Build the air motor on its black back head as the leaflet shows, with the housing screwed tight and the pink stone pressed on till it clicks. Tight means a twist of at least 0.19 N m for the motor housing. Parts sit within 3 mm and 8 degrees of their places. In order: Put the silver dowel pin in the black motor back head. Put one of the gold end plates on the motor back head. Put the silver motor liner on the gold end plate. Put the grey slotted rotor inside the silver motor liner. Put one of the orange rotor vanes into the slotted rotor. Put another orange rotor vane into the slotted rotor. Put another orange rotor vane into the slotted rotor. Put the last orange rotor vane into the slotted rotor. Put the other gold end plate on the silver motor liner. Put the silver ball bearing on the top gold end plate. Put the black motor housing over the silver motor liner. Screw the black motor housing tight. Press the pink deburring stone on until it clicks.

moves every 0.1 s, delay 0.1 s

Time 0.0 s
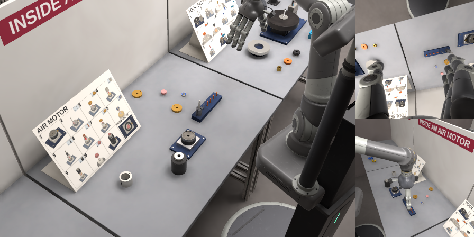C545 R578739611500600500423500436153t500408676i530590678m500590678r470590678e618662521

hold
Ri500503499r500503499
Ri500513494r500513494
Ri500520490r500520490
Ri500528483r500528483
Ri500522485r500522485
Ri500512491r500512491
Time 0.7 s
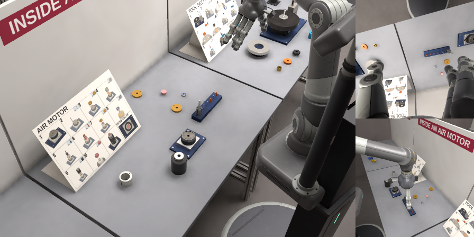C545 R578739611500600500423500436153t500407676i530618663m500590678r470618663e618662521

Ri500506494r500506494
hold
Rt500501500m500499500
R499504498500504500500t500509500m500491500
R498511494500511500500t500512500m500488500
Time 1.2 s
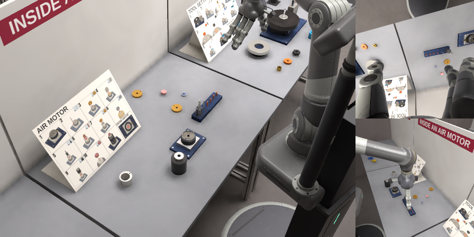C545 R578740611500600500422500438153t500410676i530619662m500587679r470619662e618661521

R496520490500521500500t500511500m500489500
R494529485500530500500t500509499m500490499
R492534483500535500500t500508499m500489499
R492535482500536500500t500507500m500489500
R492535482500537500500t500506500m500488500
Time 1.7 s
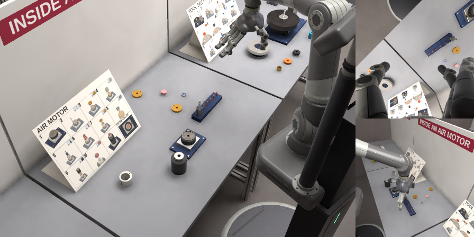C545 R575755603500600499401500489120t500425676i530619662m500568678r470619662e617661518

R493535482501537500500t500507500m500488500
R492535481501536501500t500508500m500488500
R492535481500536501500t500508500m500488500
R493533483500535500500t500509499m500488498
R494530485500531500500t500509500m500488494
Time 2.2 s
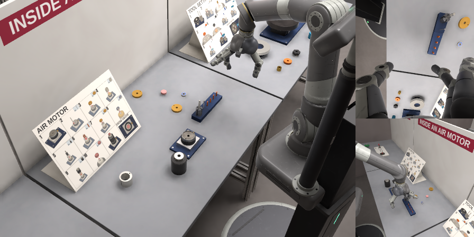C545 R571773594500600500414501551096t500434676i530619662m500552678r470619662e616661517

R495522488500524501500t500509500m500488488
R497514492501516501500t500510500m500487484
R498508496501508500500t500510500m500489488
R499503498500503500500t500510499m500490494
Rt500511492m500490498
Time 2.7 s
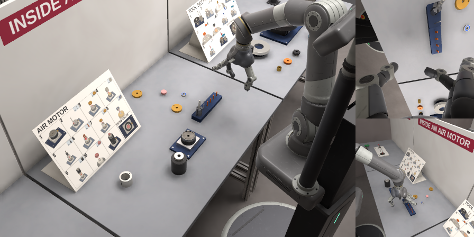C545 R569783589500600500436500577060t500448676i530619662m500531661r470619662e614661519

Rt500512487m500487499
Rt500512484m500489500
Rt500512488m500495500
Rt500509493m500497500 B502500496
Rt500507498 B509500482
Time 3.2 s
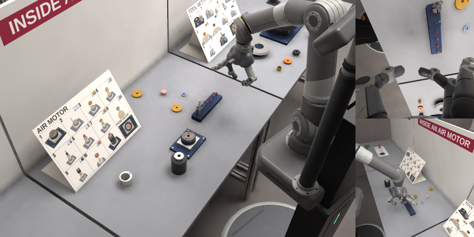C545 R569782590500600500436500577029t500467658i530619662m500519660r470619662e614661519

Rt500505500 B518499465
R500501502t500505501 B523499456
R501501502t500507500 B522499459
Rt500506500 B515500472
Rt500506500 B506500492
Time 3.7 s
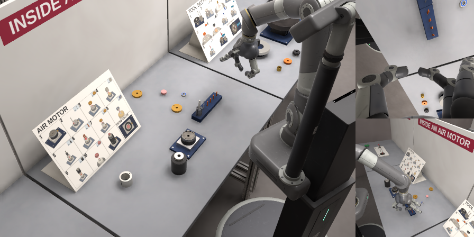C545 R578783606500600500447500585020t500475658i530619662m500518660r470619662e613661529

R499499498t500505500 B503500512
Rt500500499m500498499 B505500529
Rt500502498i500503497m500494497r500503497 B508500543
Rt500500499i500506495m500499500r500506495 B510500555
R499500499t500503499i500504496m500497499r500504496 B511501564
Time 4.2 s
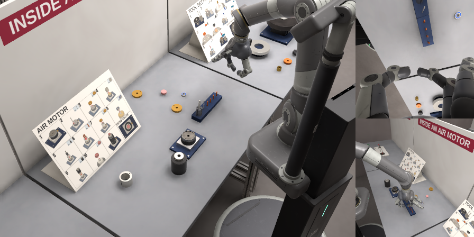C545 R563782602500600500437500578013t500479657i530619662m500514658r470619662e607661530

Rt500502501i500505496m500503502r500505496 B511501568
Ri500503497r500503497 B512501566
B511501561
B510501553
Rm500501500 B507500540
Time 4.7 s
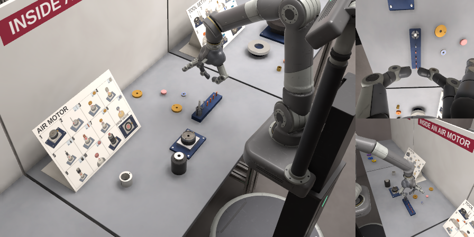C545 R535783588500600500420500560013t500480658i530624657m500517660r470624657e595661529

R501499500 B504500525
hold
R502500501
hold
hold
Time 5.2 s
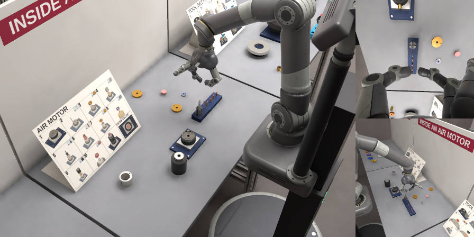C545 R531782585500600500418500557014t500480658i530624657m500517660r470624657e593661528

hold
R501508499
R502517497
R502527496
R502533496
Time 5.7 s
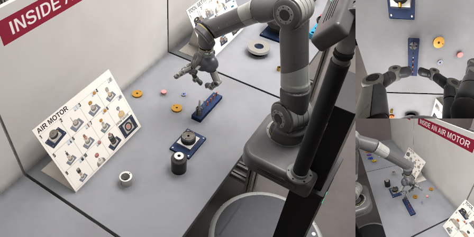C545 R531790584500600500418500557014t500480658i530624657m500517660r470624657e591662531

R501528498
R501518499
R501508499
hold
R500500500500499500500
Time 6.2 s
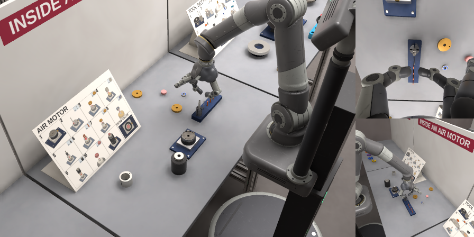C545 R532798583500600500418500557014t500480658i530624657m500517660r470624657e588664536

hold
hold
R502503501
R503507502
R502510502
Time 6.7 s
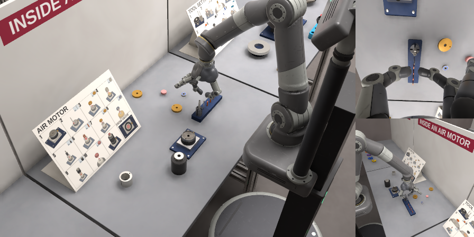C545 R532799583500600500417500556014t500480658i530624657m500517660r470624657e588664536

R501511501
R501508500
hold
hold
hold
R500506501
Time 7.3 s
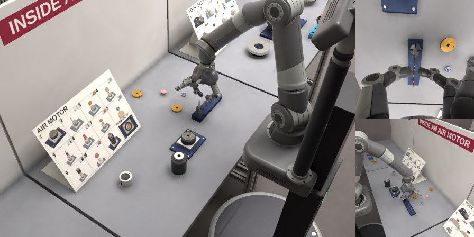C545 R533803584500600500417500556014t500480658i530624657m500517660r470624657e587665539

R500512502
R500515501500500501500
R500515500
R500513500
R500510500
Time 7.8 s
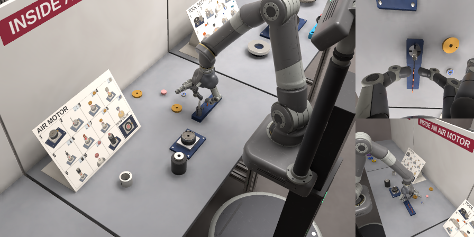C545 R533810584500600500417500556014t500480658i530624657m500517660r470624657e584667543

R500506500
hold
hold
hold
Rt500505500m500495500
hold
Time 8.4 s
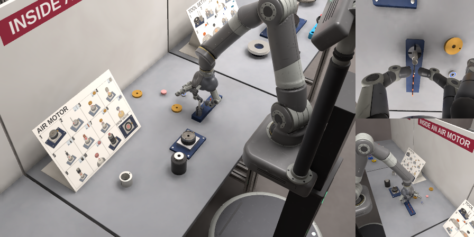C545 R533812584499600500417500556014t500480658i530624657m500517660r470624657e583668544

Rt500505500m500495500
Rt500504500m500495500
Rt500503500m500495500
Rt500504500m500495500
Rt500500499m500498499
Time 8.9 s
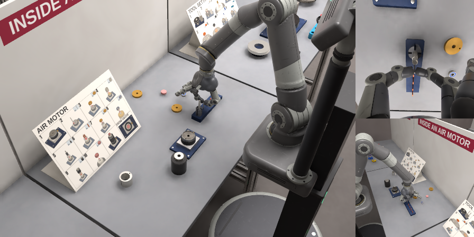C545 R533812584499600500417500556001t500486658i530624657m500511661r470624657e583668544

Rt500501498i500496504m500496497r500496504
R500500500t500503497i500493506m500493495r500493506
Ri500493506r500493506
Rt500505498i500492506r500492506
Ri500492506r500492506
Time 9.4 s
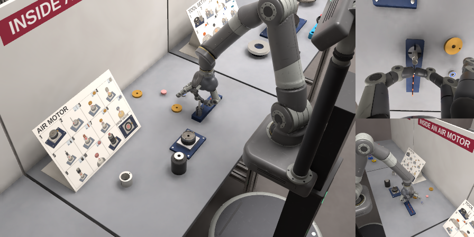C545 R533812584499600500417500556000t500487657i530617663m500509659r470617663e583668544

Rt500504498i500492506r500492506
Ri500492505m500493497r500492505
Ri500492505r500492505
R500498500i500493504r500493505
R500495500i500492504r500492504
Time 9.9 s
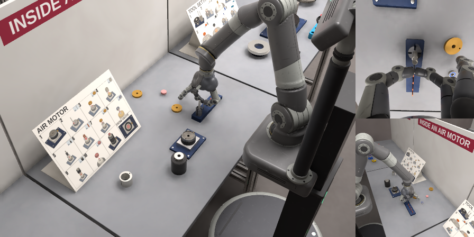C545 R533812584499600500417500556000t500487657i530605671m500509660r470606671e583668544

R500490500r500496502
R500484500i500494503r500500499
R500476499i500494503r500498501
R500466498
R498458494r500495503
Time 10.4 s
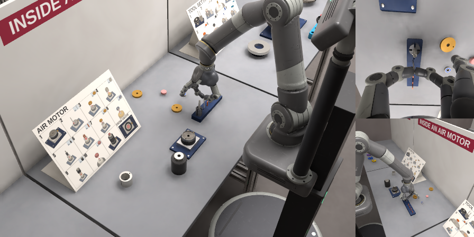C545 R533801584499600500417499556000t500487657i530596676m500509660r470600674e588664537

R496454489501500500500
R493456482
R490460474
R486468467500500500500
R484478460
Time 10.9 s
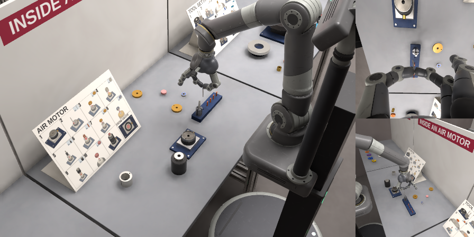C545 R528778572498600502417497556000t500487657i530595676m500509660r470597676e597659519

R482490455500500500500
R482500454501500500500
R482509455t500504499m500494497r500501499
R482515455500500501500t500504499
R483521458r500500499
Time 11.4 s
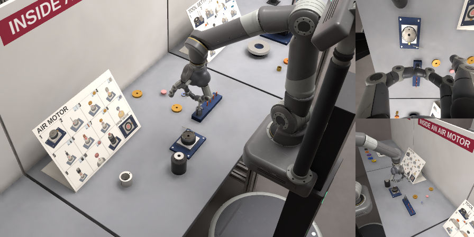C545 R518779547498600504417496556000t500488657i530595676m500507659r470597676e598659513

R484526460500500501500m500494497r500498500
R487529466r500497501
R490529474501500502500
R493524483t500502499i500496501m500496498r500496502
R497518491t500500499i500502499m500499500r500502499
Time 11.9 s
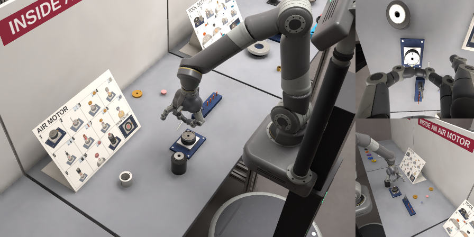C545 R512794531497600506418494556000t500489657i530594677m500507659r470594676e589661519

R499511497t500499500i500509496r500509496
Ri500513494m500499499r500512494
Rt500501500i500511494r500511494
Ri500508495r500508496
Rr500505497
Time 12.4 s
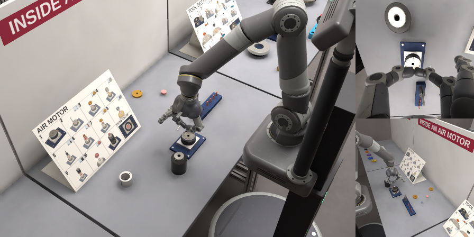C545 R511796530496600506418494556000t500487657i530606670m500508659r470607670e587661520

Rt500500499i500504497m500499499r500504497
Rt500497500i500509494m500504500r500508494
R500499500t500493500i500513491m500508500r500514490
R500498501t500493501i500513491m500509501r500514490
Ri500509493
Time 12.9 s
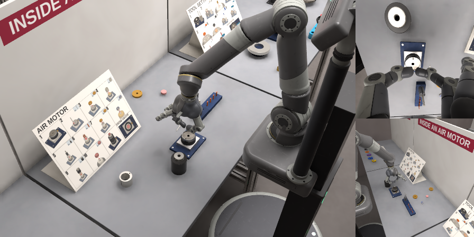C545 R511796530496600506418494556009t500483657i530621660m500514660r470622660e587661520

hold
Rt500499500
Rr500502498
hold
R500499500500501500500
R500497500500505500500
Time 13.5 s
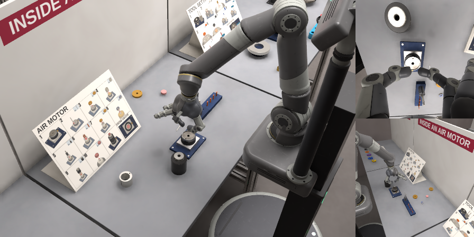C545 R511796530496600506418494557014t500480658i530625657m500517660r470623659e587661520

R500495500500510500500
R500494501500514499500
R499493502500517499500
R499493503500518499500
R500494504500518499500
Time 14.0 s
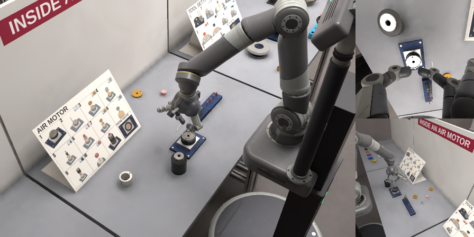C545 R511793531498600506434494575014t500480658i530625657m500517660r470623659e588661519

R500495505500518500500
R499496506500518500500
R499496507500517499500
R500497507500517499500
R499498508500518499500
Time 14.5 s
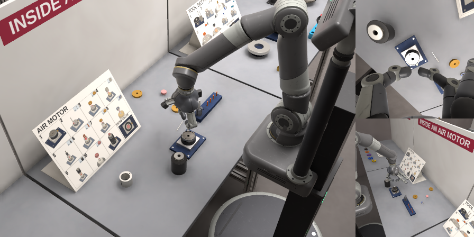C545 R511790534502600506466495594014t500480658i530625657m500517660r470623659e587661520

R499498509500518499500
R499499509500518500500
R500500509500518500500
R500500510500517499500
R499501511500517499500
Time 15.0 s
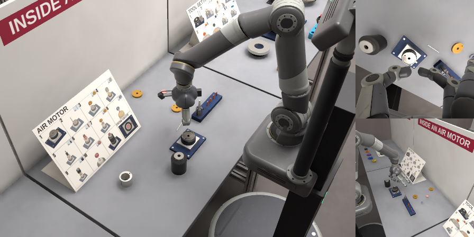C545 R511790539505600504501496600014t500480658i530625657m500517660r470623659e585662522

R499501511500518500500
R499501511499518500500
R499502512499518500500e496502510
R499504512500518500500
R500504512500518500500
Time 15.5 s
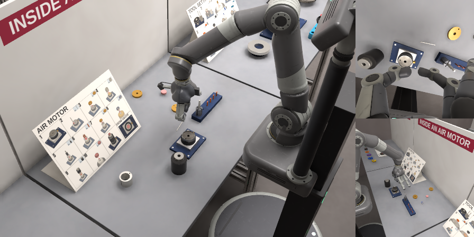C545 R510791546507600501535497594014t500480658i530625657m500517660r470623659e583663526

R500503511500518500500
R499504512499517500500
R499505512499517500500
R499505512500518500500
R499505512500518500500
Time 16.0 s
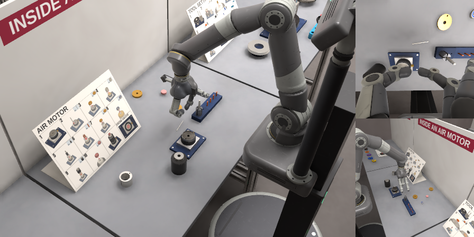C545 R510793552507600498565497576014t500480658i530625657m500517660r470623659e580664529

R499506512499518500500
R500507512499518500500
R500507511500518500500
R500506510500518500500
R499507510499517500500
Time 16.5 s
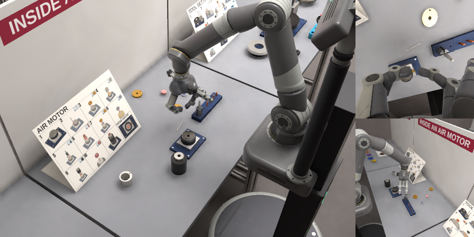C545 R509797558506600494587498549014t500480658i530625657m500517660r470623659e577666533

R499508510499517500500
R500508510500518501500
R500507509500518501500
R500508508500518500500
R500509508500518500500
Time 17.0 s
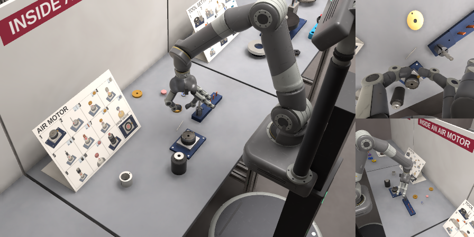C545 R509801563503600492599499516014t500480658i530625657m500517660r470623659e574668536

R500509507500518501500
R500508506500517501500
R500508505499518501500
R500509504499518501500
R501509504500518500500
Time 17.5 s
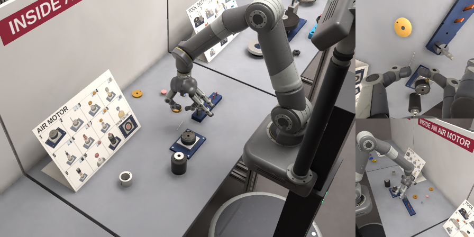C545 R509806567498599490598500481014t500480658i530625657m500517660r470623659e571669537

R500508503500517500500e498502504
R500508502500516501500
R501511501500512501500
R500516500500507500500
R499518500
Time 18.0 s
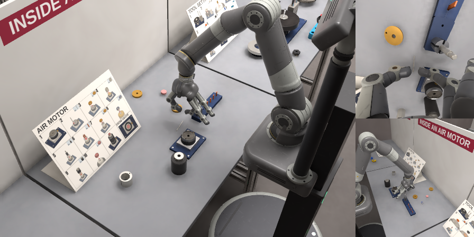C545 R509813567496599490590500456014t500480658i530625657m500517660r470623659e569671539

R500516500
R501511500
R500505500
R500501500
hold
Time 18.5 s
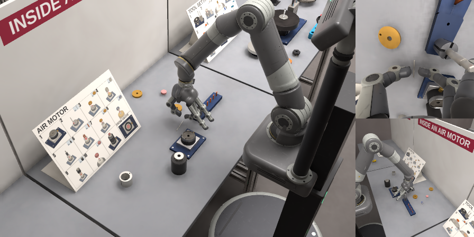C545 R509818567496599491590500456014t500480658i530625657m500517660r470623659e566673541

hold
R500504500502500499500
R499509500504500498500
R499511499505499498500
R499511499504499499500
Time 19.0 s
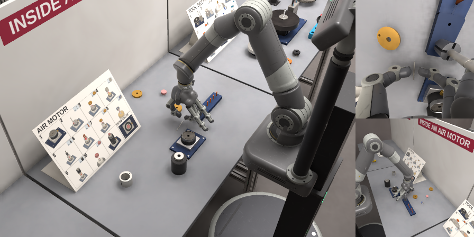C545 R509821567498600495590500457014t500480658i530625657m500517660r470623659e563674540

R500510499e490504496
R500509500e491504496
R500505500
hold
hold
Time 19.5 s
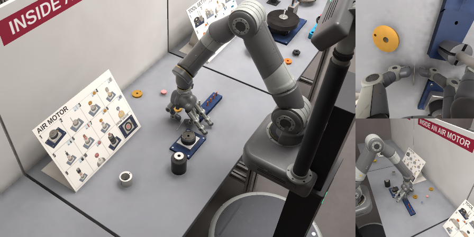C545 R509825567498600497590500457014t500480658i530625657m500517660r470623659e559676539

R500500500
R500501500
R500504500
R500507500
hold
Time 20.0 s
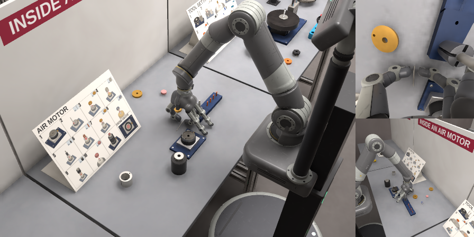C545 R509826567498600497590500457014t500480658i530625657m500517660r470623659e559676539

R500502500
hold
hold
Rt500504500m500496500r500502498
Rt500505500
Rm500496500
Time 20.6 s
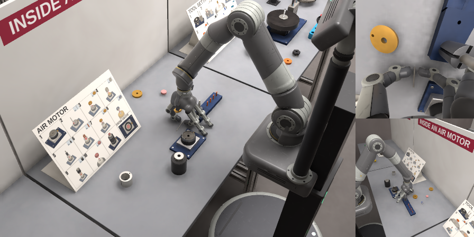C545 R509827567498600497590501457011t500482658i530625657m500516660r470622659e558677539

Rt500504501m500496501
Rm500496501
Rt500503501m500496501
Rt500504500m500495500
Rt500504500
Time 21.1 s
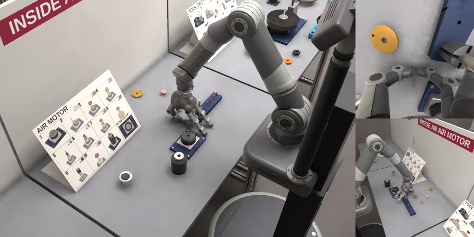C545 R508826567498600497590501457000t500487658i530625657m500509660r470622659e558677539

Rt500500499m500499500
Rt500502499i500497502m500496498r500501499
Rt500502498i500493506m500495497r500496503
Ri500493506r500493505
Ri500492506r500493505
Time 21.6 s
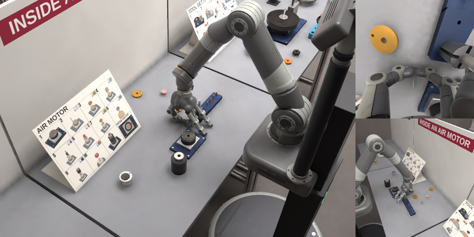C545 R509827567498600497590500457000t500488657i530621660m500508659r470618662e558677539

R499501500i500492506r500494505
Ri500492506r500495504
R498501501501500501500i500492506
R498499501e498499494
R498497501e499498492
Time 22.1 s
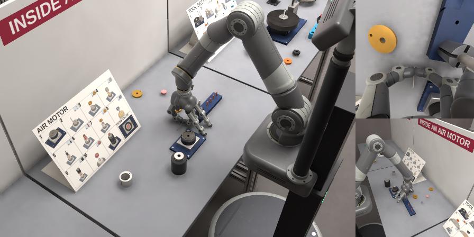C545 R509826567500600496590498457000t500488657i530617663m500508659r470615665e557677538

R498495501i500492506r500496503e501497492
R499494500i500492505e503496493
R500493500i500492505
R500491500i500493504
R500485500i500493504
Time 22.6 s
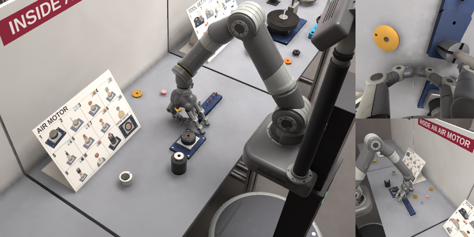C545 R509823567499600497590500457000t500488657i530607670m500508659r470611668e558675536

R501480500
R500478500
R500478500
R500478500
R500479500
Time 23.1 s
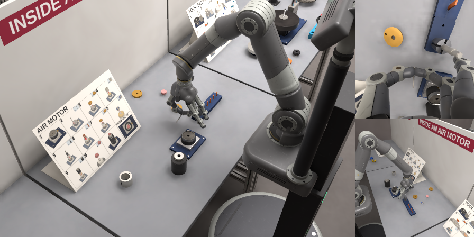C545 R509811567498600497590500457000t500488657i530601673m500508659r470611668e566670531

R500487500
hold
hold
hold
hold
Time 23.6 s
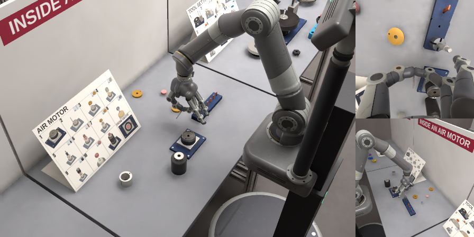C545 R509807567498600497590500457000t500488657i530601673m500508659r470611668e568669530

R500479500
R500458500500499500500
R500451500500494500500
R500458500500487500500
R499470501500483499500
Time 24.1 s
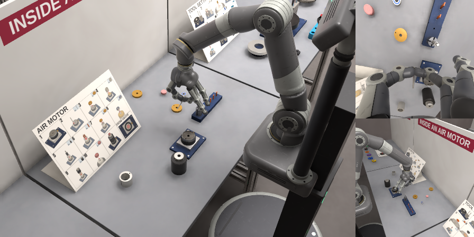C545 R509789567498600497594501466000t500488657i530601673m500508659r470611668e578664525

R500481500500482499500
R499489500500481500500
R500494499499481500500
R500496498499482499500
R500498498500482500500
